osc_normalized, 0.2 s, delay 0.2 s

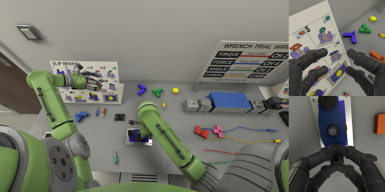R 291 -7 102, 0 0 -100, 99 -10 0, 0, tips 19 -4 145, 18 3 145, -18 4 145, -18 -2 146. L 536 284 238, 54 -55 -64, -71 -71 0, 33, tips 19 24 146, 18 -24 147, -18 -24 147, -18 24 147. Base. Head 2 57. Camera 102 4 760, 55 2 -84, 4 -100 0

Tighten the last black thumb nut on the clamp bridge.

[0.002, -0.002, -0.006, 0.001, 0.005, -0.212, 0.84, 0.000, -0.102, 0.019, 0.000, 0.118, 0.031, 0.000, 0.120, 0.031, 0.000, -0.127, 0.032, 0.000, 0.000, 0.000, 0.000, 0.000, 0.000, 0.48, 0.000, 0.000, 0.000, 0.000, 0.000, 0.000, 0.000, 0.000, 0.000, 0.000, 0.000, 0.000, 0.000, 0.000, 0.000, 0.000, 0.000]
